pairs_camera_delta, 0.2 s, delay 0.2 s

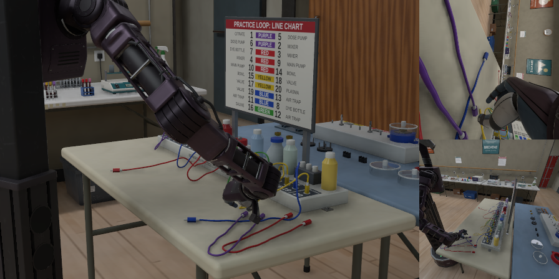R 81 170 1441, 28 48 83, -89 -18 41, 14, tips 13 21 104, 13 58 105, 5 36 62, -8 34 55, -18 33 50. Base. Camera 526, 0 -97 -22

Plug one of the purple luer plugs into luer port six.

position x=+6 y=+19 z=+24 rotation rx=-1.6 ry=+0.4 rz=-0.4 grip=+1 thumb thumb_x=+0 thumb_y=+0 thumb_z=+0 index index_x=+0 index_y=+0 index_z=+0 middle middle_x=+0 middle_y=+0 middle_z=+0 ring ring_x=+0 ring_y=+0 ring_z=-1 little little_x=+1 little_y=+0 little_z=-1 | base forward=+0 left=+0 turn_left=+0.0
